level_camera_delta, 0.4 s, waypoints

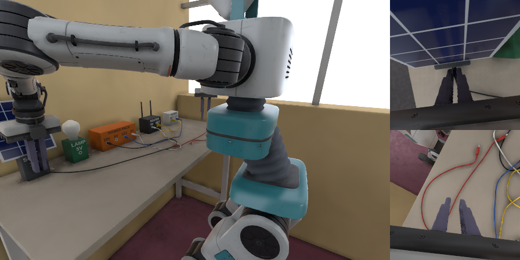R 63 248 1015, -2 98 -17, -99 0 15, 21. L -506 304 524, -15 98 8, 49 0 87, 9. Base. Camera 352, 1 30 95, 100 -2 0

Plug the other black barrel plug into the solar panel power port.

R500500500 L491500506501500502491 B500500500
